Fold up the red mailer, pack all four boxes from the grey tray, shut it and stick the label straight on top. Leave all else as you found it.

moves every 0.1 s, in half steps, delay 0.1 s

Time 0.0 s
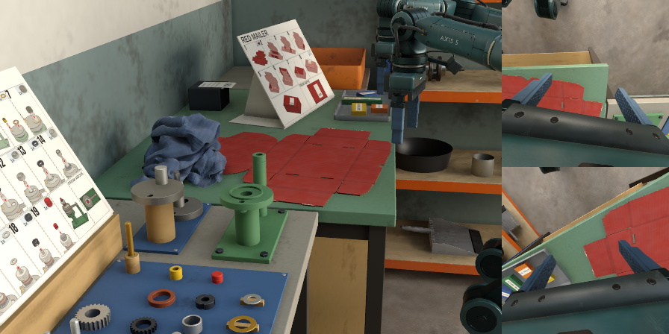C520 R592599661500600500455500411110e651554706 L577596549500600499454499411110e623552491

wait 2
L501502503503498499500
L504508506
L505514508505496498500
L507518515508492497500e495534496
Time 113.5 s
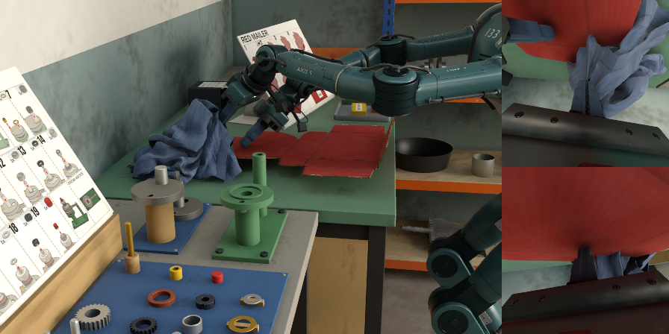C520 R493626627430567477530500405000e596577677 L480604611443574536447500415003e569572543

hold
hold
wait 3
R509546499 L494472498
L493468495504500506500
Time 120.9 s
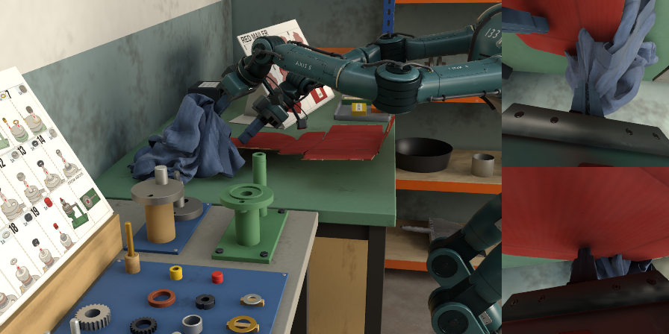C520 R492622626428565475531499405000e595576677 L478598606442572538446500416003e569570542

L484472479502498507500
L485474477502496507500
L483474477502496507500
L482474474502496507500
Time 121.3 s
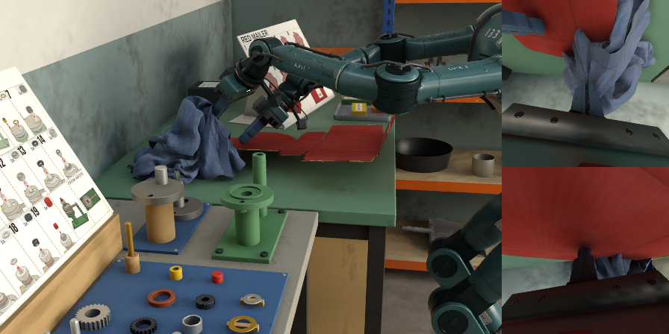C520 R492623626428565475532499405000e595576677 L477599604443573538446501416003e569570542

L484474475
L482476474502496507500
L481478471500496506500
L481480471
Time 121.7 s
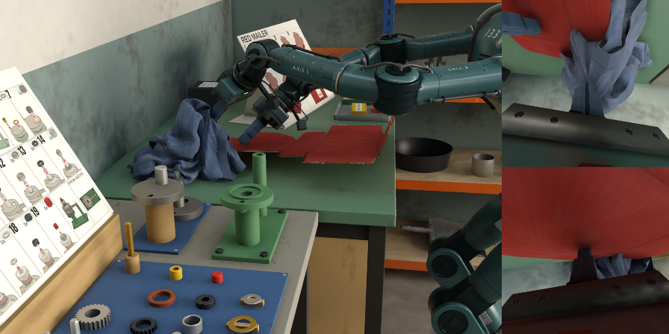C520 R492623625428565475532498405000e595576677 L476600602444574538445502416003e569571542

L480480473500496506500
L481480471
L481482471500494506500
L480484469
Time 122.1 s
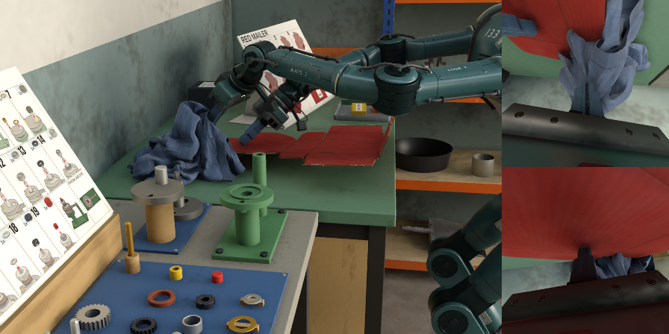C520 R492623625429565475532498405000e595576676 L475602600446575538445502417004e569571543

L479484471497494507500
L480482469
L481480471497494507500
hold
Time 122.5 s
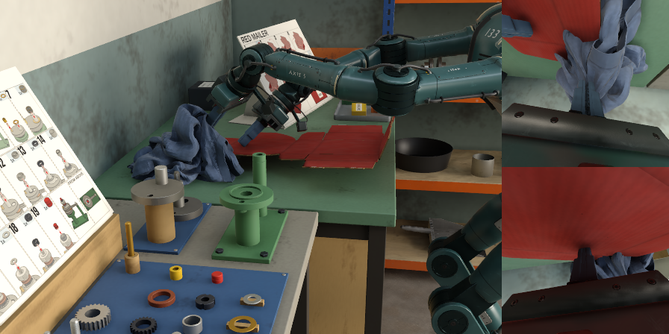C520 R492624624429565475532498405000e595577676 L474603599446576537445502417004e569571544

R514550520 L485478477
hold
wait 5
L484478475
L482480470
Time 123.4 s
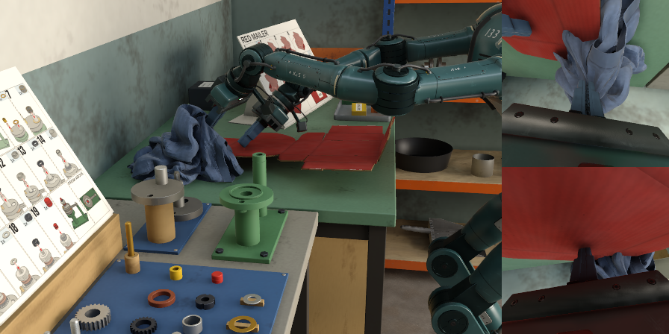C520 R492624624429565475532498405000e595577676 L474603598446576537445502416004e569571544

L480480469
L480480467
L482480470e504486484
L482482468
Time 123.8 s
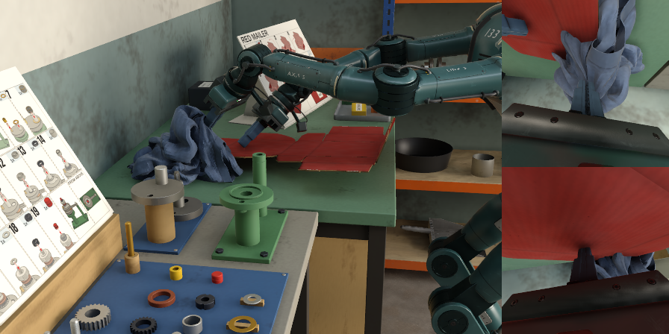C520 R492624624429565475532498405000e595577676 L473603597446576537445502417004e569571544

L482482468
L481482465
L480482467
L482482468
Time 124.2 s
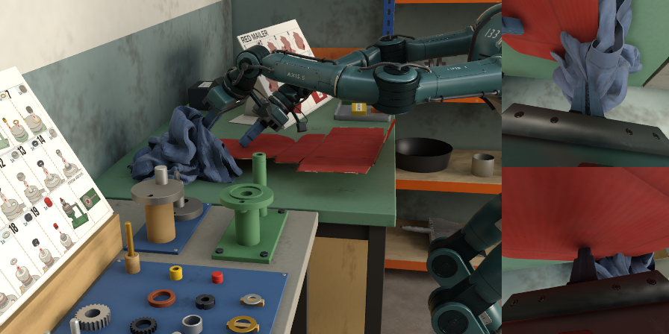C520 R492624624429566475532498405000e595577676 L472604595446576537445502417004e569571543

L483482470
hold
hold
hold
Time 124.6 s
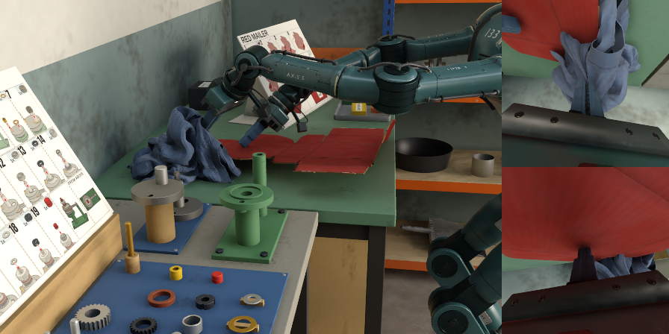C520 R492624624429566475532498405000e595577676 L471603594446575537445502416004e569570543

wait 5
L490478477
L491472479
L491468479499494508500
L491468479
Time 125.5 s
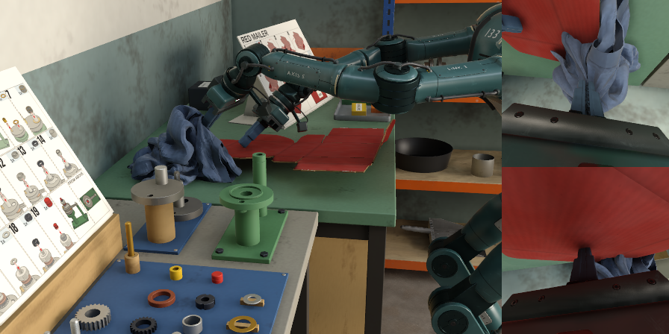C520 R492624624429566475532498405000e595577676 L472602595446575537445502416004e569570543

L489466479499496508500
L491468484
L492466486501496509500
L493466485
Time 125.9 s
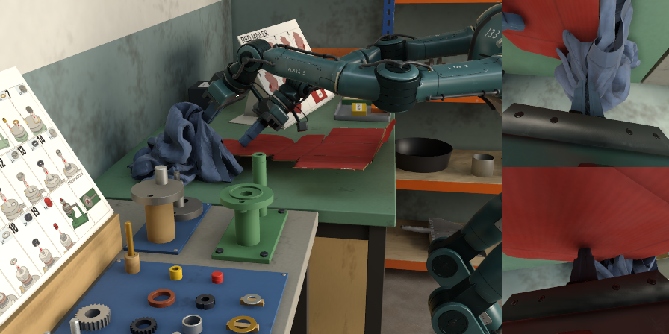C520 R492624625429566475532498405000e595577676 L472599595445575537445501417003e569569542

L491466484
L490464486
L492462486501494509500
L493462485
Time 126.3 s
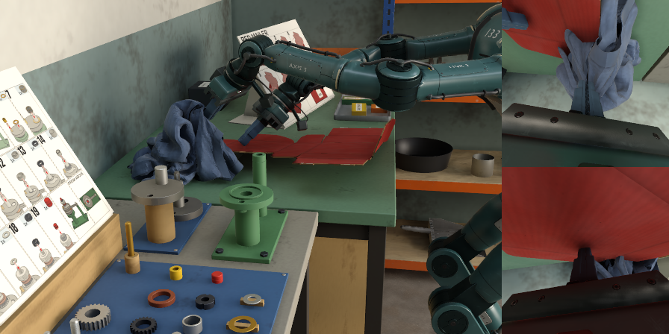C520 R492623625429565475532498405000e595576676 L473597595445575537445501417003e569568542

L491460484
L491460484503496510500
hold
L487468482
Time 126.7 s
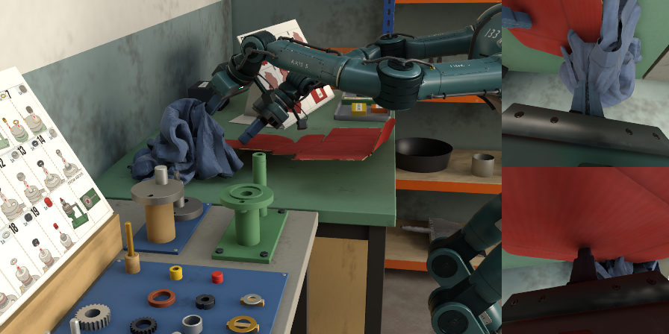C520 R492622625428565475532498405000e595576677 L474595596444574538445501417003e570568540

hold
hold
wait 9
L485468488503494510500
L482466495502492511500
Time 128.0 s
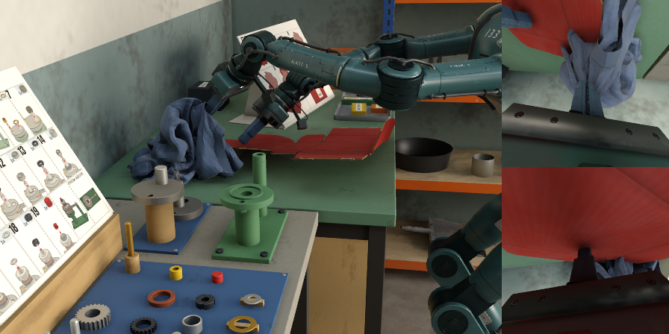C520 R492622625428565475532498405000e595576677 L474595596444574538445501417003e570568541

L483466500502492511500
L482466502504492512500
L481466504
L481466504504494512500
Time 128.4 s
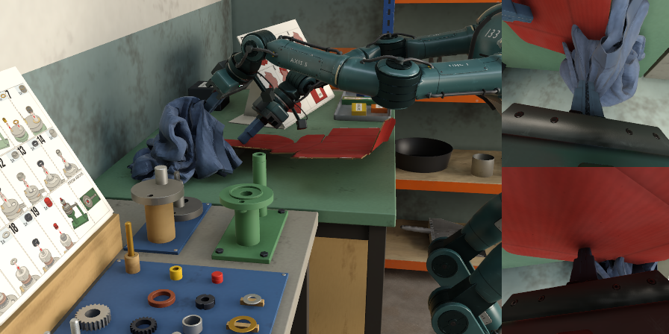C520 R492622625428565475532498405000e595576677 L473594598442573537447501415003e569568542

L483466506506494513500
L483466506506494513500
L480468507506494513500
L480468507505494515500
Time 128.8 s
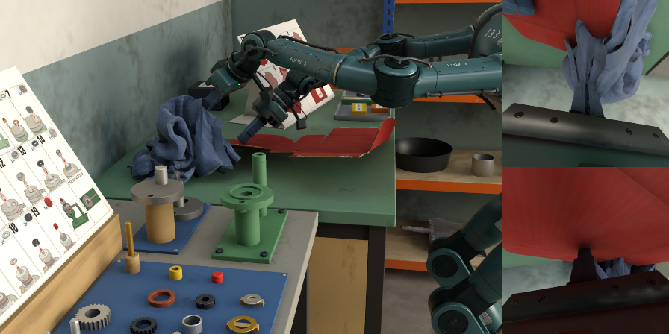C520 R492622625428565475531498405000e595576677 L471594601440571537449501414003e569568545

L480470507505494515500
L479470509505494515500
L479472509506494513500
L479472509508494514500
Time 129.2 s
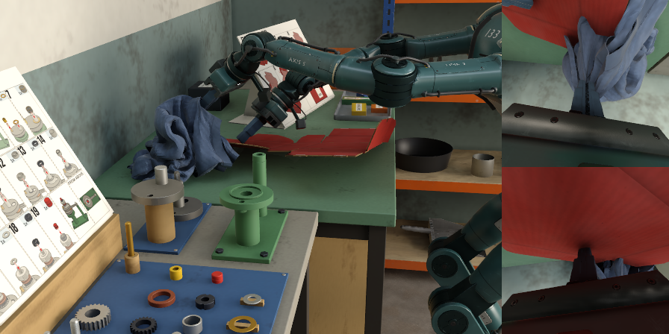C520 R491622626427564476531499405000e595576677 L470594604437569536451500413003e568568547

L479470509507496515500
L479470509505496515500
L479472511505494515500
L479472511507494515500
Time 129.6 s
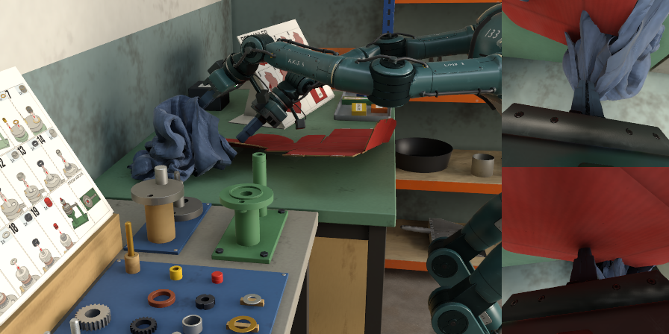C520 R491622626427564476531499405000e595576677 L468594606434567535453500412003e568568549

L482470508
hold
hold
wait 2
L490482498505496510500
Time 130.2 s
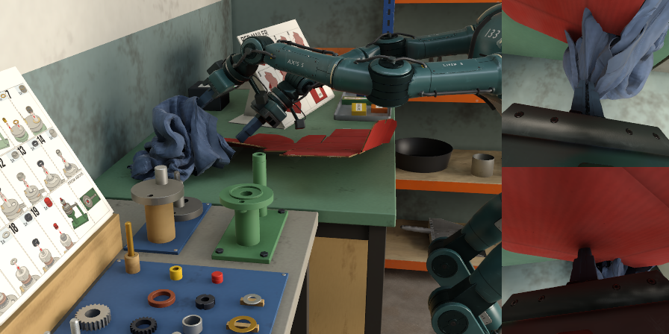C520 R491622627427564477530500405000e595576677 L467594607433565535454500411003e568569550

L493496497505494510500
L494506498503492508500e501502485
L496510499502492507500
L499510497502492507500
